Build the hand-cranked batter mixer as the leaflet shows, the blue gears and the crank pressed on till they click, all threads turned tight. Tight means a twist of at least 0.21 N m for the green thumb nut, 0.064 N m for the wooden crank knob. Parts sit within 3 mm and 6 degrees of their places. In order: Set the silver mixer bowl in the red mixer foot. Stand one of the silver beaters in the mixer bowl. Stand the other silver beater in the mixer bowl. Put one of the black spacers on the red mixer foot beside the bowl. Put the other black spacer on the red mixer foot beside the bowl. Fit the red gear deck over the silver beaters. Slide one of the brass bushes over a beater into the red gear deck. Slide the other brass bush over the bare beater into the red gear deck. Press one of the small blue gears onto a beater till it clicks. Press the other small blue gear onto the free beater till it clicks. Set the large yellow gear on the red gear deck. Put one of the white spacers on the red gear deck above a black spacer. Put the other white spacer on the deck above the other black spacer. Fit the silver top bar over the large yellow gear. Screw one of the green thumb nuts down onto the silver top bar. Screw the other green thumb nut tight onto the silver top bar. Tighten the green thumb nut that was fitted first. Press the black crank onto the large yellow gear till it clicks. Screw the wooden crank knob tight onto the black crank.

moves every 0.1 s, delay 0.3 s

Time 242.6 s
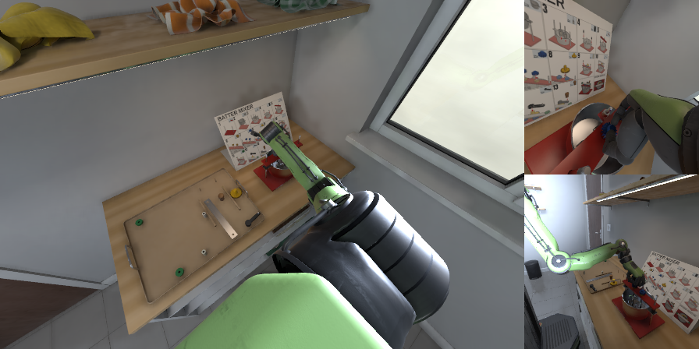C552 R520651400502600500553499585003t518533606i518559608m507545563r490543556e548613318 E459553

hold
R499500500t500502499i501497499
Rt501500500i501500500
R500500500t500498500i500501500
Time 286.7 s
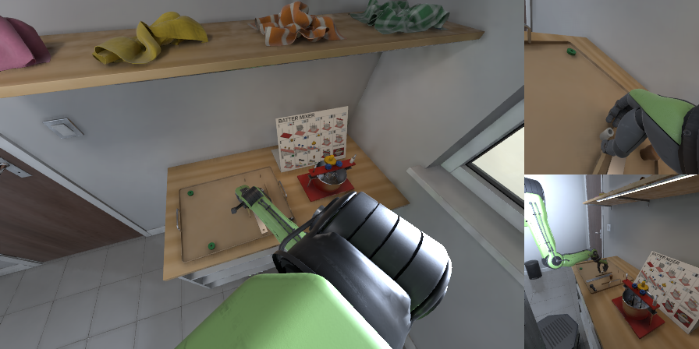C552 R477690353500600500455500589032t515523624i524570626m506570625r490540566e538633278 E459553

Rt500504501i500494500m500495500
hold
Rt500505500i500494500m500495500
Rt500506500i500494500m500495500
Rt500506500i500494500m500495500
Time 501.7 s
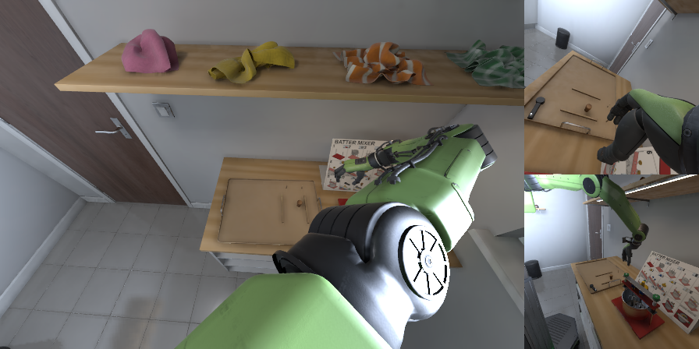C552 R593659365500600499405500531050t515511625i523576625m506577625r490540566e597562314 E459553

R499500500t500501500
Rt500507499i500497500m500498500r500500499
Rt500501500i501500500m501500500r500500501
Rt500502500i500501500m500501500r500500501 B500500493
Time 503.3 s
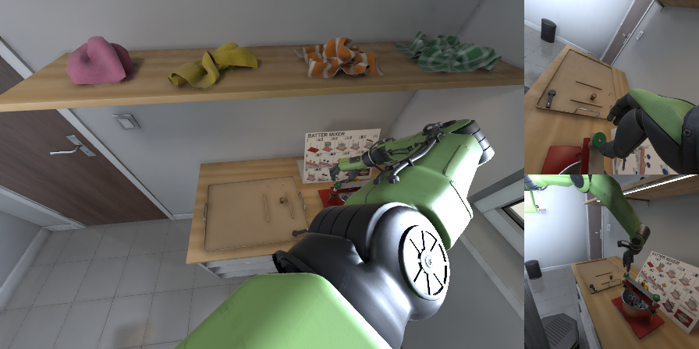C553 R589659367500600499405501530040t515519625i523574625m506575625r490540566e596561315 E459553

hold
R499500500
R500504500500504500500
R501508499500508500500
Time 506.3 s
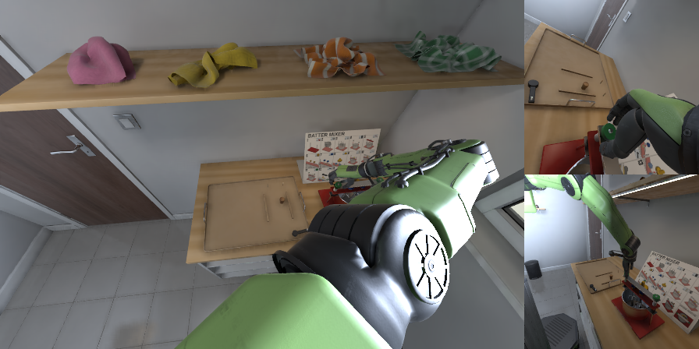C552 R590669367504600508412500547040t515519625i523574625m506575625r490540566e599567309 E459553

R500500500500500500500t499501500
Rt499504500i500496500m500496500
Rt499505500i500495500m500495500
Rt500505500m500495500
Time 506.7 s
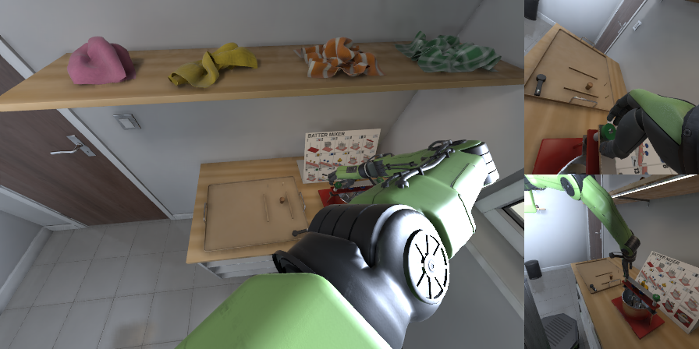C552 R590669367505599513408500540040t516519625i523574625m506575625r490540566e599567309 E459553

Rt500505500i500495500m500495500
Rt500506500i500495500m500495500
Ri500495500m500495500
Rt500507499i500495500m500495500
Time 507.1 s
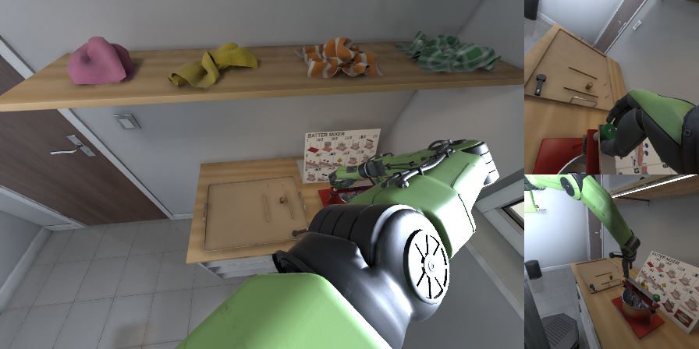C552 R590669367505599513408500540033t515522625i523570625m506570625r490540566e599567309 E459553

Rt500507500i501500500m500495500
Rt500502500i500501500m500495500
Rt501509498i499495499m500497499
Rt502524492i498487497m500490495r500501498
Rt504537484i497481493m499484491r500500497
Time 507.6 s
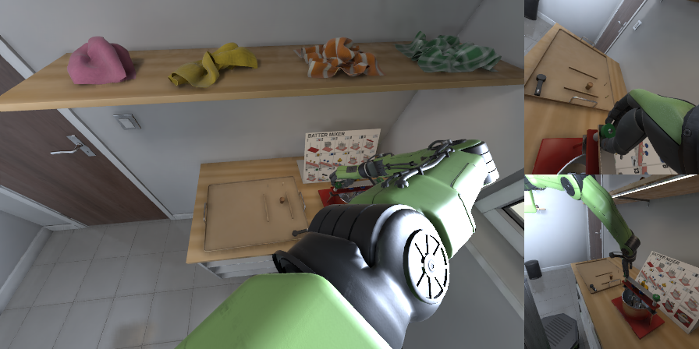C552 R590669367505599513408500539023t515526625i524565626m506563626r490540566e599567309 E459553

Rt505539482i497481493m499483491r500500497
R499500500498504501500t505539482i497479492m499482491r500500497
R499500500496508502500r500500497
R499500501495511503500r500500497
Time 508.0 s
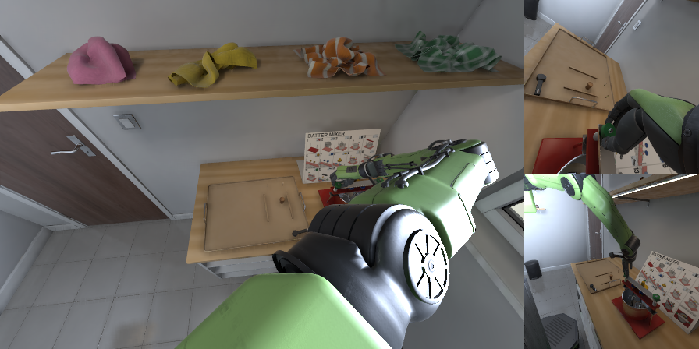C552 R590669367505599513408500540019t515528624i523564625m506562625r490541563e599567309 E459553

R500499501495511503500r500500497
R500499501495512503500
R500500501495512503500t509539482r500501497
R500500501495513504500
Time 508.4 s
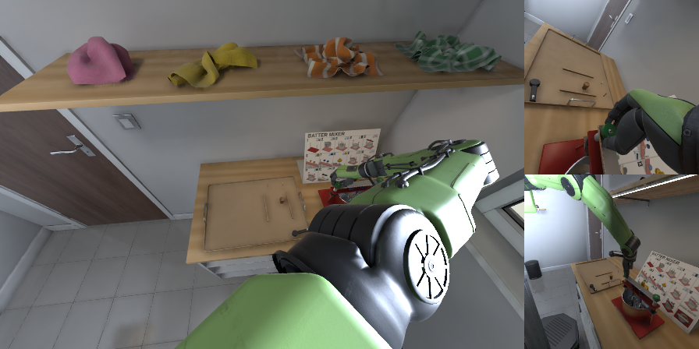C552 R590669367503600507413500550018t512529624i524563625m505562625r490540560e599567309 E459553

R501500501495513504500
R501500502495512504500t513539482m500481491r500501499
R501500502495512504500
R501500501496511504500
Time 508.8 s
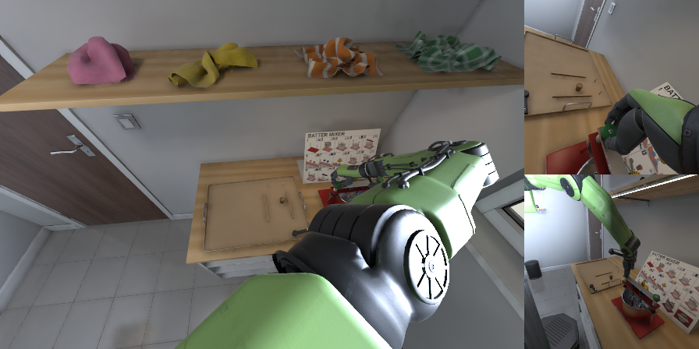C552 R590669367499600499423500563018t509529624i524562625m505562625r490541557e599567309 E459553

R501500501496510504500t516539482r500501500
R501500500497509504500
R500500500497508503500
R500500500t517539481m497479490
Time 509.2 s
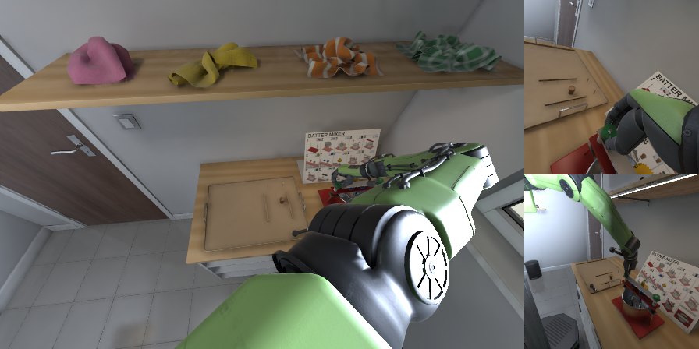C552 R590669367493600493433500574018t508529624i524561625m508563625r490542556e599568308 E459553

hold
R500500500500501501500t518539481
hold
R499500499t518540480m494478489
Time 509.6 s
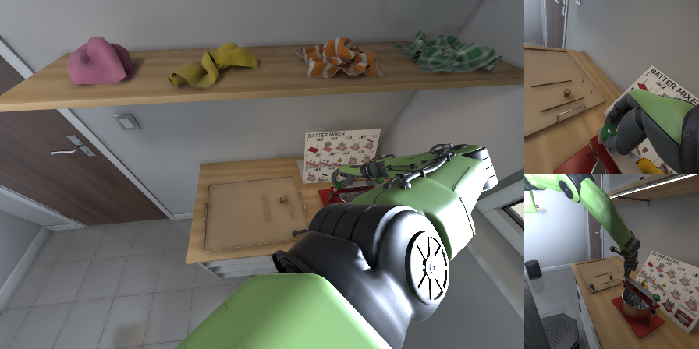C552 R590669367489599491439500579018t509529624i525562625m510563625r490543556e600569307 E459553

Rt515531488i497485495m495482492
Rt505511497i499495498m498494498
Rt500499500i500501500m500501500
Rt500498500i499502500m501502500
Rt501497500i499503500m501503500
Rt501497500i500504500m501504500
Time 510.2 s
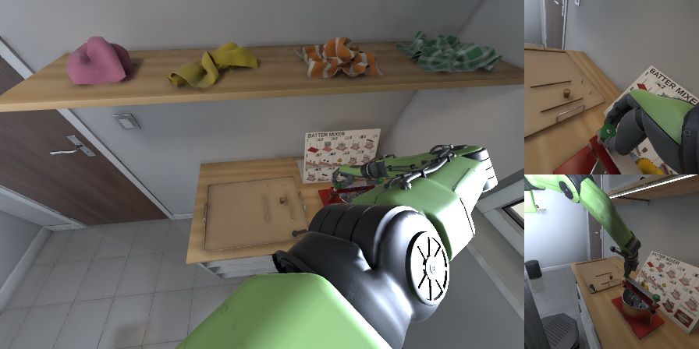C552 R590669367488599491440500580019t510528624i525562626m510563625r490543556e599569307 E459553

Rt504490500i500512500m499512500r500498504
Rt506489500i500510500m499510500r500497506
Rt505494500i499507500m497506500r500497507
Rt503500500m497501500r500499506
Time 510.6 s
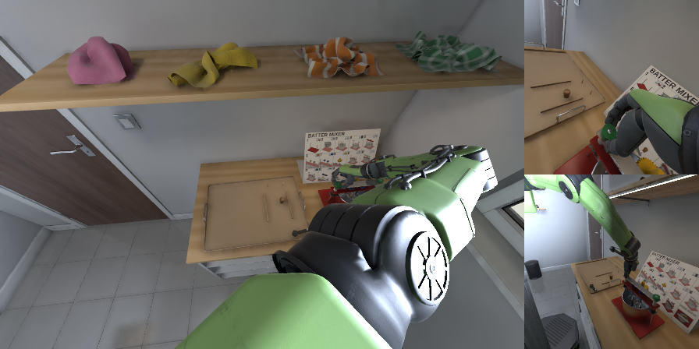C552 R590669367488599491440500580026t509525624i525565626m511567625r490543556e600569307 E459553

Rm497500500
hold
Rr500500501
hold
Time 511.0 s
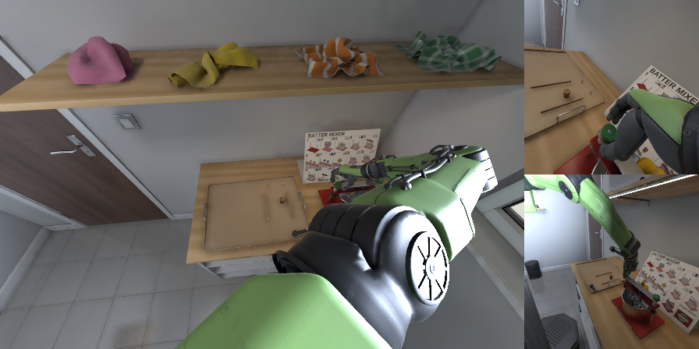C552 R590669367488599491440500580044t515516624i524575626m508576625r490540564e600569307 E459553

hold
R499500499502495497500
R499500499503490495500
R498499499505487494500
R498499499505486494500
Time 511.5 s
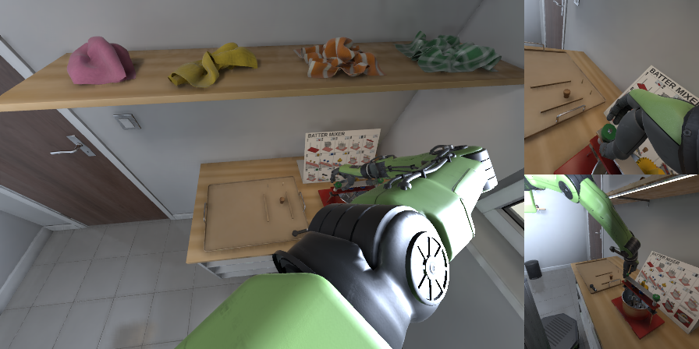C552 R590669367488599491440500580043t515518624i524575626m507576625r490540566e600569307 E459553

R498500498506485495500
R499500498506485495500
R499500498506486496500
R499499499506486496500
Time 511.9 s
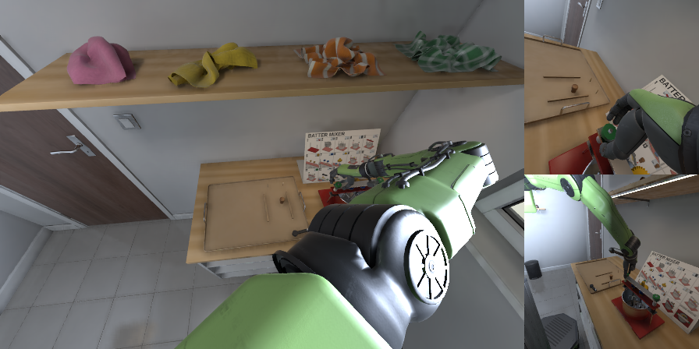C552 R590669367498600497426501567043t515518624i524575626m507576625r490540566e599568308 E459553

R499499499506487496500
R499500499505488497500
R499500499505491498500
R500500499504492498500
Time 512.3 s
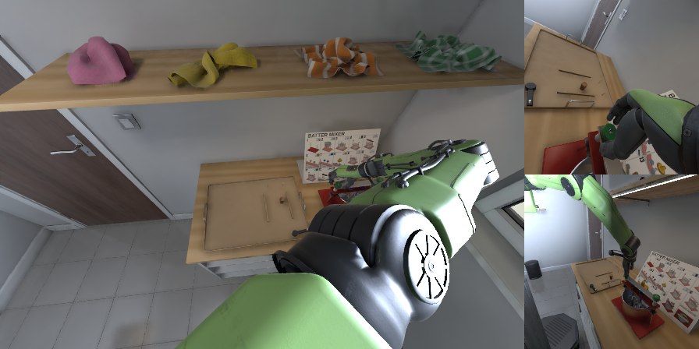C552 R590669367503600506414500551043t515518624i524575626m507576625r490540566e599567309 E459553

hold
hold
hold
Rt500504500i500494500m500495500
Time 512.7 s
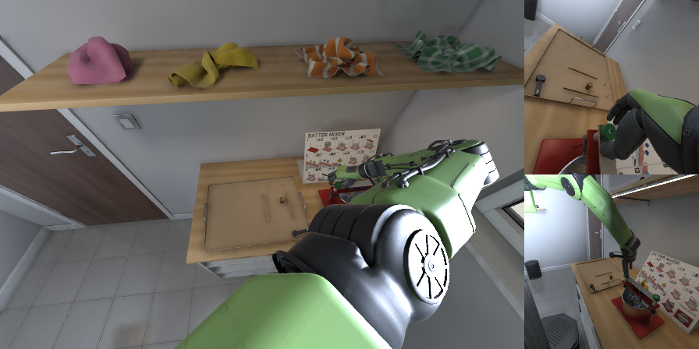C552 R590669367506599513408500539043t515518624i524575626m507576625r490540566e599567309 E459553

hold
Rt500504500i500494500m500495500
Rt500504500i500494500m500495500
Ri500494500m500495500
Rt500503500i500494500m500495500
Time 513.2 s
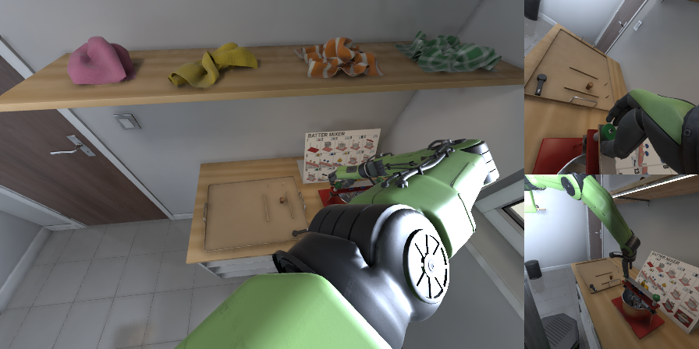C552 R590669367506599512408500539035t515521624i524570626m507572625r490540566e599567309 E459553

Rt500503500i500498499m500495500
Rt500504500i499499499m500495500
Rt500499500m500495500
Rt500507499i499495499m499497499
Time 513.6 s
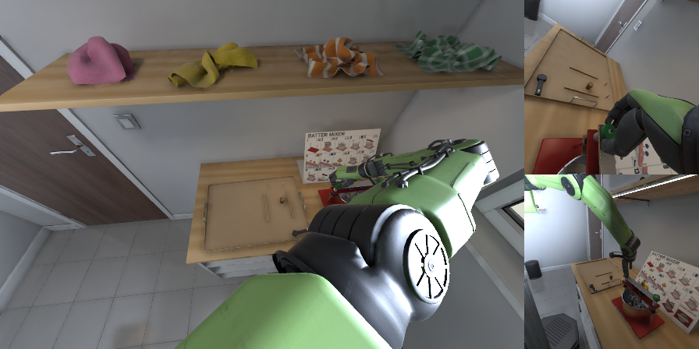C552 R590669367506599512408500539026t515524624i524565626m507566625r490540566e599567309 E459553

R500500499t502521494i498487497m499491496r500501498
Rt503533487i498482494m499485492r500500497
R500500500499502500500t503528490i498485495m500488494
R500500500497506501500t503529490i498483494m500486494r500500497
R500499500496509502500t503529489m499486494r500500497
R500499500495511503500t503530489i497482494
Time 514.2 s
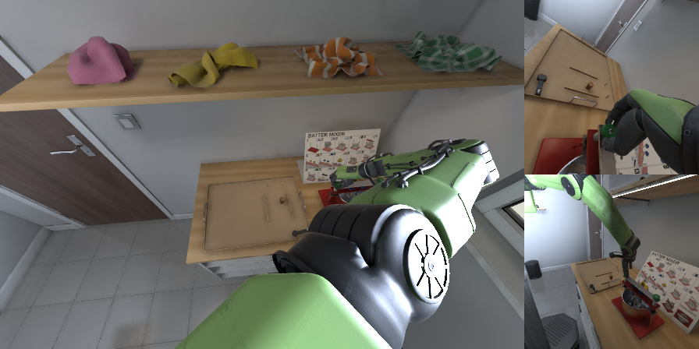C552 R590669367506599512408500539020t515528624i524564625m506562625r490540564e599567309 E459553

R500500500495512503500t505532487m499485493r500500497
R501499501495512503500t506533487i496482494
R501499501495512504500t508535485i496481493m499483492r500501497
R501500501495513504500t509537484i495480492
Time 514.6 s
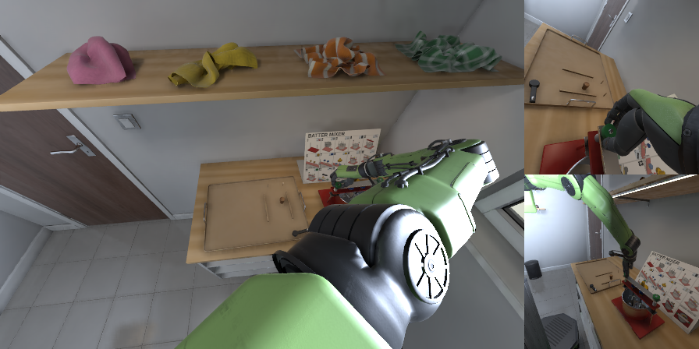C552 R590669367503600505414500551019t512528624i525562625m506562625r490540560e599567309 E459553

R501500501495513504500
R501499501495512504500t511536484r500501499
R501500501496511504500
R501500502496511504500t514536484r500501499
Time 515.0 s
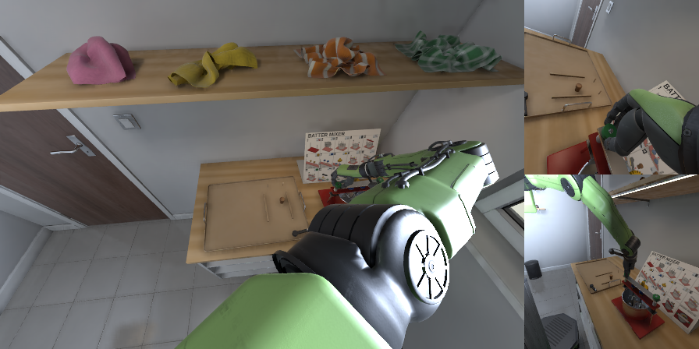C552 R590669367498600498424500565018t510528623i524562626m505562625r490541557e599567308 E459553

R501500501497510503500
R501500501497508503500
R501500501498506502500t515536483i497480491r500501500
hold
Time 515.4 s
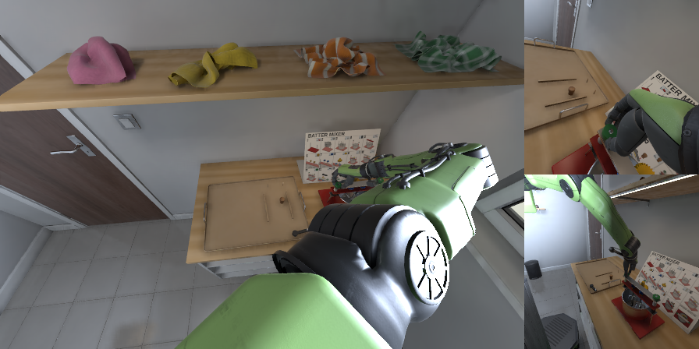C552 R590669367492599493434500575018t509529623i523562626m504562625r490542556e600568308 E459553

hold
Rt513528490i498485494m501487494
Rt504510498i499495498m500495498
Rt500499500i500501500m500501500
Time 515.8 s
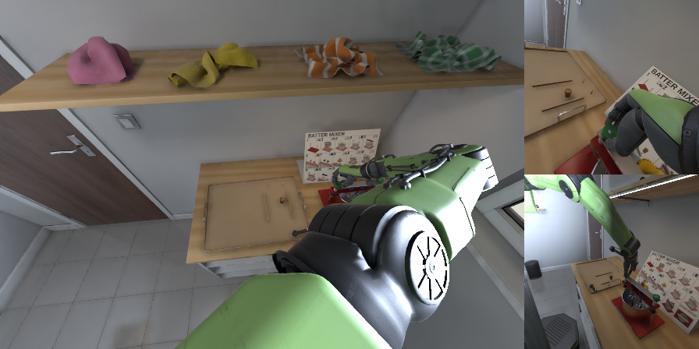C552 R590669367489599491439500579018t509528623i524562626m505562625r490543556e600569307 E459553

Rt500498500i499502500m499502500
Rt500497500i499503500m499503500
Rt500497500i499504500m499504500
Rt504490500i500512499m500511500r500498504
Rt505493501i500510500m502509501r500499505
Rt505495501r500499505
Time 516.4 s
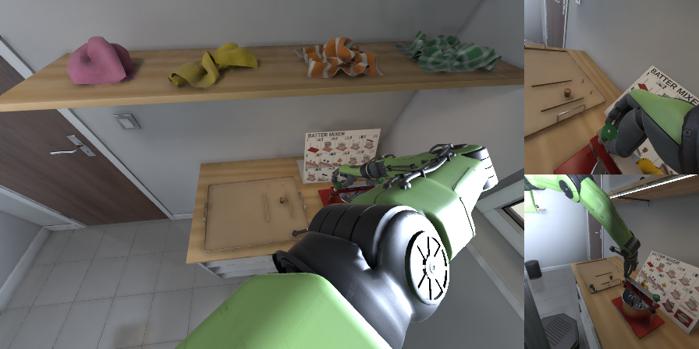C552 R590669367489599491439501579025t508525623i523565626m504565625r490543556e600569307 E459553

Ri500502500r500499505
Rt502500500m501501500r500499505
Rt501501500r500499504
hold
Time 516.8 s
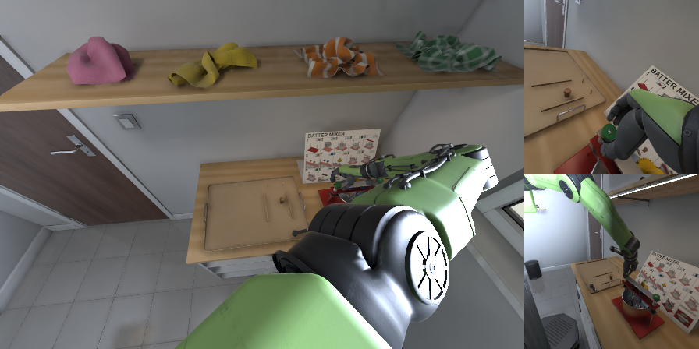C552 R590669367489599491439501580042t513518624i523575625m506575626r490542561e600569307 E459553

hold
R499499499502496499500
R499499499504491497500
R499499499505488495500
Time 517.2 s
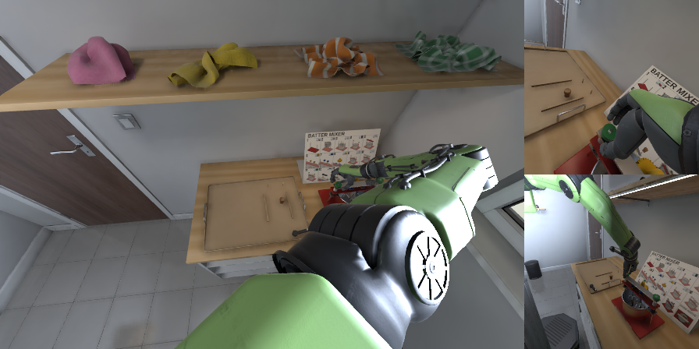C552 R590669367489599491439501579042t514518624i523576625m506575626r490540566e600569307 E459553

R499499499505486494500
R498499498506485495500
R498500498506485495500
R499500499506486495500
